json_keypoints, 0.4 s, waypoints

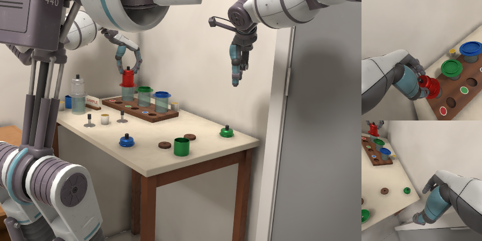R 585 -214 265, -1 0 -100, 96 29 0, 50, tips 21 10 153, 21 106 155, 9 54 93. L 858 440 161, 1 0 -100, -86 50 -1, 40, tips 22 -25 153, 34 -86 155, 9 -85 155. Base. Camera -803 -813 581, 82 48 -30, 51 -86 4
{"right": {"points": [585.6, -214.9, 384.6, 551.3, -224.5, 264.8, 618.4, -204.3, 264.4], "thumb": [21.5, 9.6, 153.3], "index": [21.1, 105.6, 154.5], "middle": [8.5, 54.5, 92.6]}, "left": {"points": [856.6, 440.7, 281.4, 831.7, 455.3, 161.1, 883.6, 425.2, 161.7], "thumb": [22.1, -25.3, 153.4], "index": [33.5, -86.0, 154.8], "middle": [9.2, -85.4, 154.5]}, "base": [0.0, 0.0, 0.000]}

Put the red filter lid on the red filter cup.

{"right": {"points": [586.1, -214.8, 384.3, 551.6, -224.4, 264.4, 618.9, -204.2, 264.1], "thumb": [21.5, 9.8, 153.3], "index": [21.2, 105.8, 154.5], "middle": [8.6, 54.5, 92.4]}, "left": {"points": [857.5, 442.2, 279.3, 838.9, 453.3, 159.1, 878.3, 430.4, 159.5], "thumb": [22.9, -38.4, 151.4], "index": [32.6, -79.6, 153.6], "middle": [8.9, -79.9, 152.8]}, "base": [0.0, -0.1, 0.000]}
